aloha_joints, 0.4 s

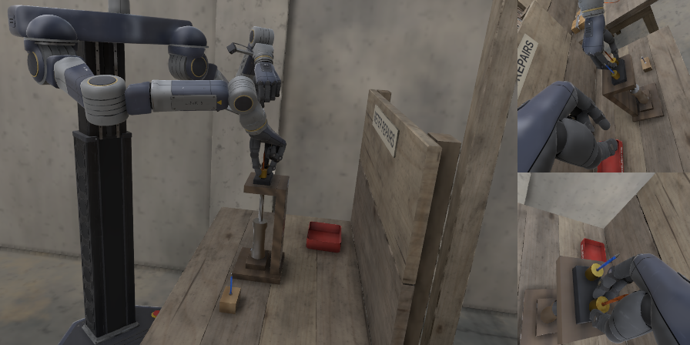R joints -4 81 -78 51 102 -67 -47, 510 159 306, 0 0 -100, -12 99 0, 13, tips 16 34 123, 24 61 124, 6 62 124, -10 43 56, -22 42 51. L joints 95 67 -44 122 100 -103 -8, 312 327 434, 0 0 -100, -86 51 0, 5, tips 15 -32 124, 16 -60 125, 6 -44 74, -10 -40 66, -21 -39 60. Torso joints 661. Base. Camera 1285 -613 642, -68 67 -30, 68 73 6
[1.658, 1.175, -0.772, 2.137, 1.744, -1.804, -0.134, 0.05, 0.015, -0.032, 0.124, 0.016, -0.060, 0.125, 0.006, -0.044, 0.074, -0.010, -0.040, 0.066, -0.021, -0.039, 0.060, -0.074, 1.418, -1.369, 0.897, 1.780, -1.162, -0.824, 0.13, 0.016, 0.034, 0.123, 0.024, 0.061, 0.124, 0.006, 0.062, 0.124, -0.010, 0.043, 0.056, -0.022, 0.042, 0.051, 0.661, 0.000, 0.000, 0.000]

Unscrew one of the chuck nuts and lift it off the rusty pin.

[1.658, 1.174, -0.772, 2.141, 1.744, -1.804, -0.132, 0.06, 0.015, -0.032, 0.124, 0.015, -0.061, 0.125, 0.006, -0.044, 0.074, -0.010, -0.040, 0.066, -0.021, -0.039, 0.060, -0.044, 1.427, -1.411, 0.966, 1.749, -1.093, -0.676, 0.18, 0.017, 0.032, 0.123, 0.024, 0.062, 0.124, 0.006, 0.064, 0.124, -0.010, 0.043, 0.056, -0.022, 0.042, 0.051, 0.662, 0.000, 0.000, 0.000]
